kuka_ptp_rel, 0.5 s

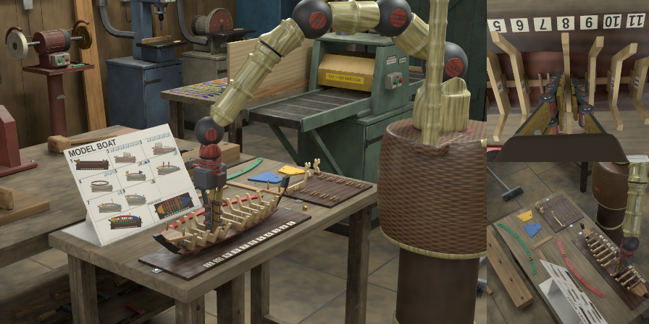R joints -52 51 29 62 0 38 -129, 458 549 57, 0 0 -100, -2 100 0, 7. Torso joints 415. Camera -837 1945 828, 62 -73 -29, -77 -64 0

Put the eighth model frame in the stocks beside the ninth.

PTP_REL {A1 -0.04, A2 -0.09, A3 0.04, A4 0.09, A5 -0.13, A6 -0.05, A7 0.18}
GRIP(22.5)
